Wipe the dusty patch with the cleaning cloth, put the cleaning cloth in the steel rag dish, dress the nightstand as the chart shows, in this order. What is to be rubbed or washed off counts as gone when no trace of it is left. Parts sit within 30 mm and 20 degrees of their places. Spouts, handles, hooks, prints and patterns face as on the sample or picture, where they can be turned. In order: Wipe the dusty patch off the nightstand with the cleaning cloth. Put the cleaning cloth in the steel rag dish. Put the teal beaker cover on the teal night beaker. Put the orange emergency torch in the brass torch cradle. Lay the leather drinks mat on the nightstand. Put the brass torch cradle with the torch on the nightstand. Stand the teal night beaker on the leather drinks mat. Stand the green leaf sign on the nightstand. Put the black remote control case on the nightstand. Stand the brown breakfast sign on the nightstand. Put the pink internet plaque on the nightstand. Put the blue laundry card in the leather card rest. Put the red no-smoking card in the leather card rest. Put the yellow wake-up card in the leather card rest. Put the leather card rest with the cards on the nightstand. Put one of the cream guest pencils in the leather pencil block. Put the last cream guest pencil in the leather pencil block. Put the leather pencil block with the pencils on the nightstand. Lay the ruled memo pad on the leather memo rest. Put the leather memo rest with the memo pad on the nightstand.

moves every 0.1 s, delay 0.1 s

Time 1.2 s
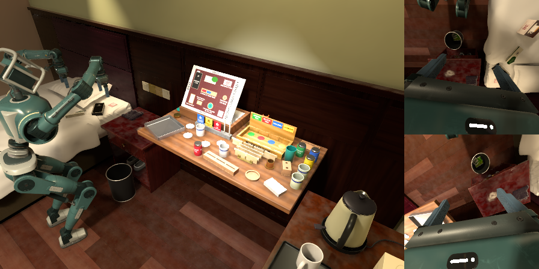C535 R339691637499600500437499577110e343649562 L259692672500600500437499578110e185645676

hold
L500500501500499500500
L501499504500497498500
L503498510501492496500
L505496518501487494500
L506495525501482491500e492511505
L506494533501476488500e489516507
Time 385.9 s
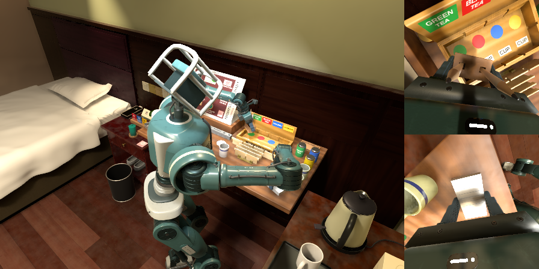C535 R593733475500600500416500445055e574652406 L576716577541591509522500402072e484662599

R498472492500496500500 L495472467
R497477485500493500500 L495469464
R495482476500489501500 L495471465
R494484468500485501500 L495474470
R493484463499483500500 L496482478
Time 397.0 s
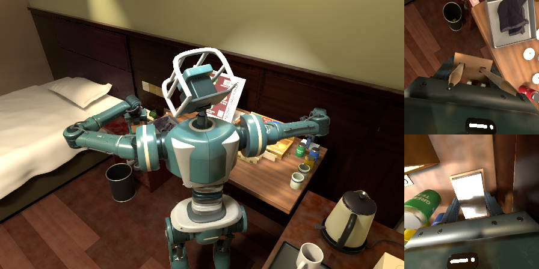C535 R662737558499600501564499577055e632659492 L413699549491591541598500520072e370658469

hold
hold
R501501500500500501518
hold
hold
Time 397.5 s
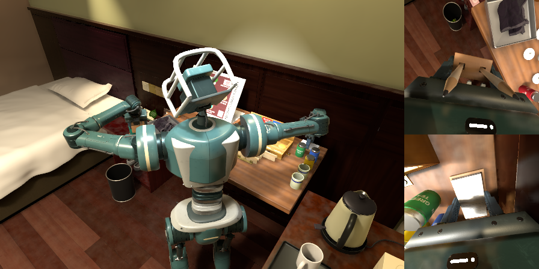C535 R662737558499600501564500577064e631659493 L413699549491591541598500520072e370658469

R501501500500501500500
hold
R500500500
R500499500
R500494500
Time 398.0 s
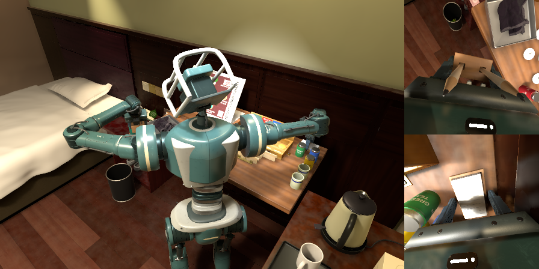C535 R662737558499600502564499577073e632659492 L413699549491591541598500520072e370658469

R501486500
R501474500
R500466499
R500467495
R499475489
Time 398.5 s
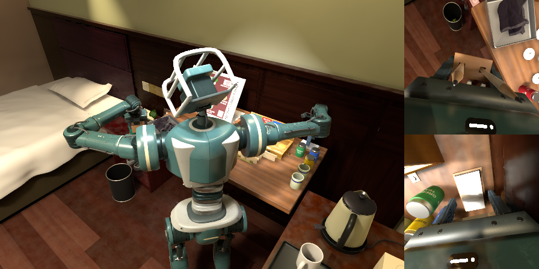C535 R662726557499600502564499577073e633659487 L413699549491591541598500520072e370658469

R499485485501500502500
R499492485502500503513
R500498489505500506500
R501502496507500509500
R502506503510500512500
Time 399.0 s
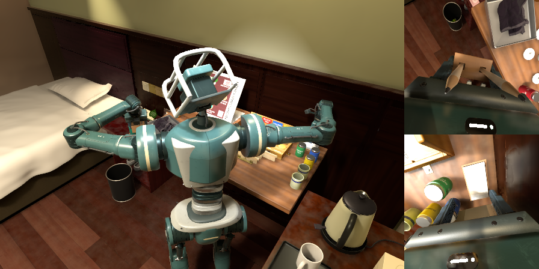C535 R662720551493599507564499577086e634662479 L413699549491591541598500520072e370658469

R503508509511500514500
R503509512511500514500
R503507512510500512500
R502505508508500509500
R502503505505500505500
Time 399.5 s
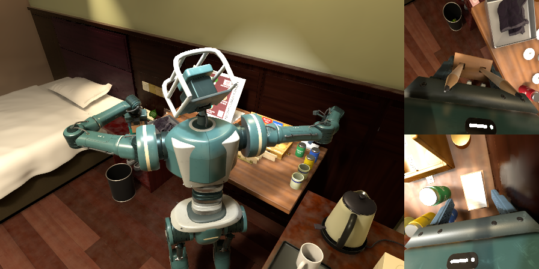C535 R663724556470592526564500577086e633661484 L413699549491591541598500520072e370658469

R501501502502500502500
R501500502501500501500
hold
hold
hold
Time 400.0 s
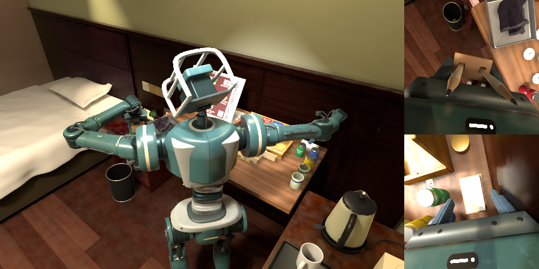C535 R664724556467590528564500577085e633660486 L413699549491591541598500520072e370658469

R500505502
R500510502499500499500
R498518503
R497524505
R497527505
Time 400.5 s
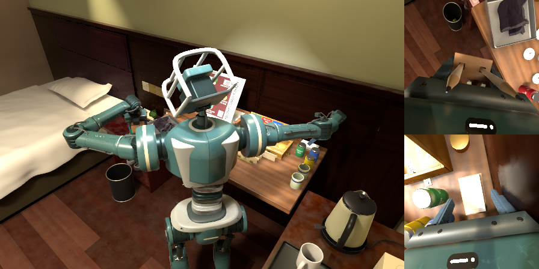C535 R663730557468591527564499577085e633660488 L413699549491591541598500520072e370658469

R497525504
R498520504
R498515503e496502511
R498509502e497502507
R498505502498500501493e497501506
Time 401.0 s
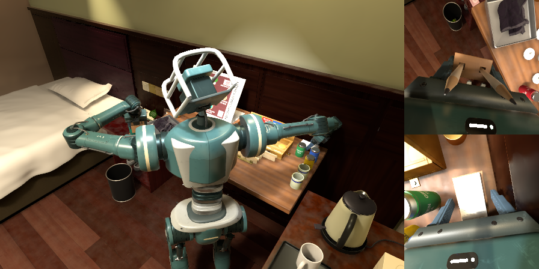C535 R662739558469591528564498577085e631660492 L413699548492591541598500520072e370659469

Re498500506
hold
R498501500498500502493
hold
R498501500498499501493
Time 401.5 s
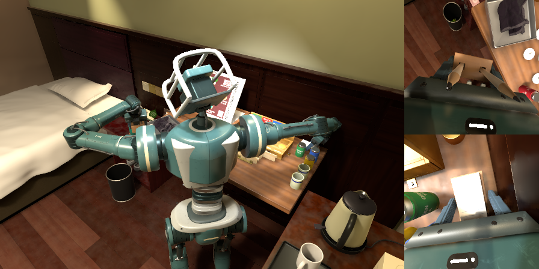C535 R662739559469591528564498576070e631660493 L413699549491591541598500520072e370659469

hold
R499501500499500501493
hold
R499501500499500500493
hold
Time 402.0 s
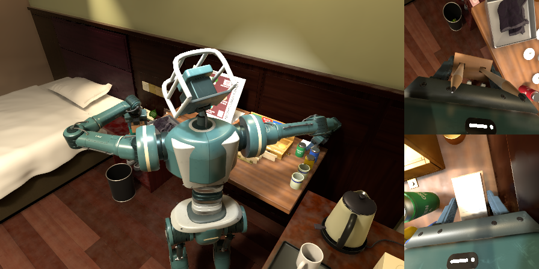C535 R662739559468591528564499577068e631660493 L413699549491591541598500520072e370659469

hold
hold
hold
R498495500 L497503501
R498487499 L492508503
